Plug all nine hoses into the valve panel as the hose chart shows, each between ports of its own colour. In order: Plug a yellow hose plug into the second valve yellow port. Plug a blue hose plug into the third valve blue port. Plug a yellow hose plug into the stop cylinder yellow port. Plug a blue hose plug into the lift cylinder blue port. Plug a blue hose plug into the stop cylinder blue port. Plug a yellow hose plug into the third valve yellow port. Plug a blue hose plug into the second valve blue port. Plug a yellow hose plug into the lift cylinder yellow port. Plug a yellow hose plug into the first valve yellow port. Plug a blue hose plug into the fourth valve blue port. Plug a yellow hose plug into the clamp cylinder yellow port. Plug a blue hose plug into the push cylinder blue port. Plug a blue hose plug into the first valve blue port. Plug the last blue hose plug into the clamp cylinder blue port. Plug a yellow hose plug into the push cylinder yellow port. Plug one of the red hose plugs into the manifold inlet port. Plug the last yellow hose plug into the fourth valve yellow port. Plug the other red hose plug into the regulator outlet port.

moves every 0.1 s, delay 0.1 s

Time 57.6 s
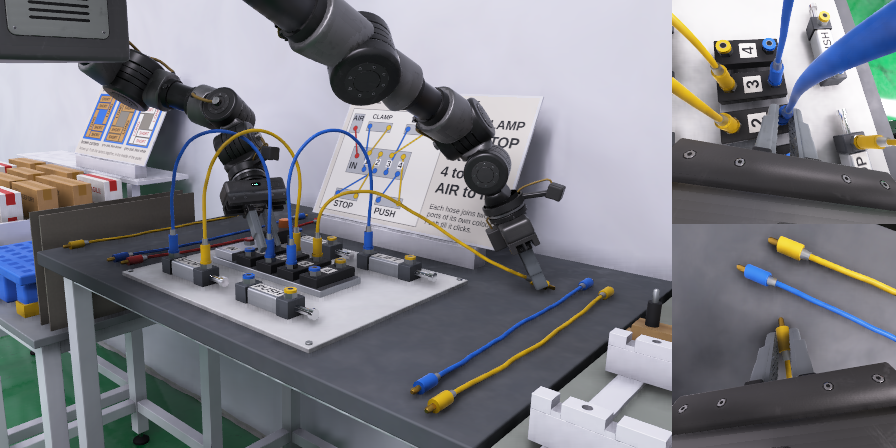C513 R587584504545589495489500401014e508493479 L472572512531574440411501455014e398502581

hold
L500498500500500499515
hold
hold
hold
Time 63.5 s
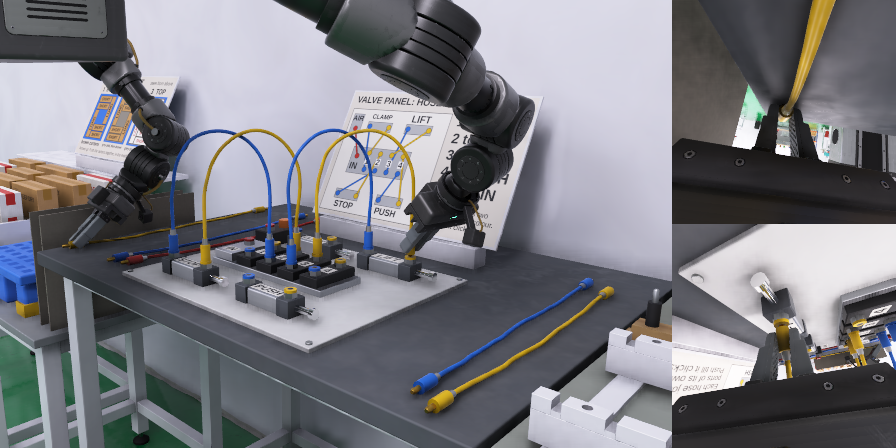C513 R532571512460574553420500440014e524491433 L367584563441567454561500421014e375487604

hold
hold
R500507500
R500504500
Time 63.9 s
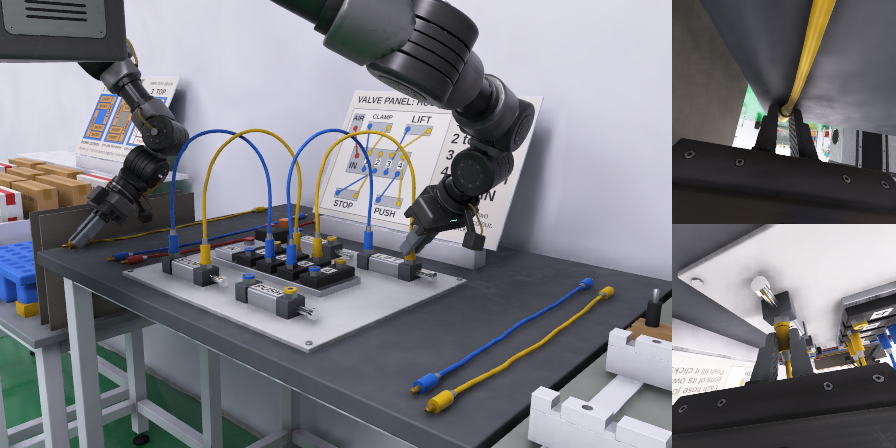C513 R532572512460574554420500440014e524491433 L367584563441567455561500421014e375487604

R500502500
R500500500
R500499500
hold
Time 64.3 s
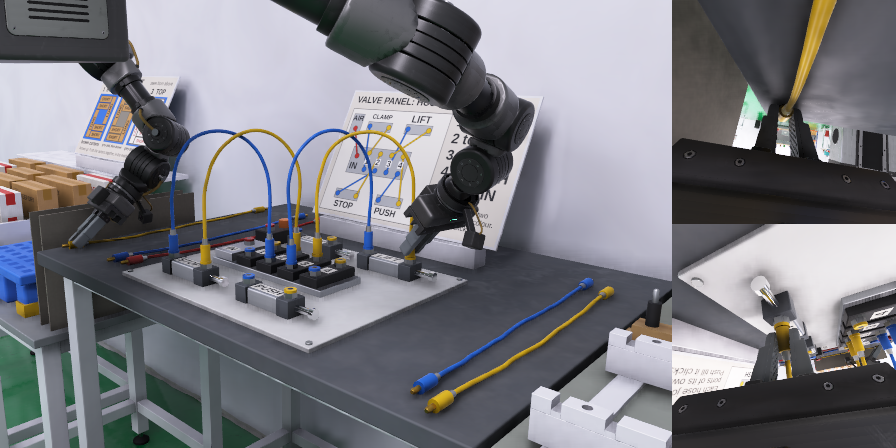C513 R532572512460575553420500440014e524491433 L367584563441566454561500421014e375487604

hold
R500499500500500500515
hold
hold
hold
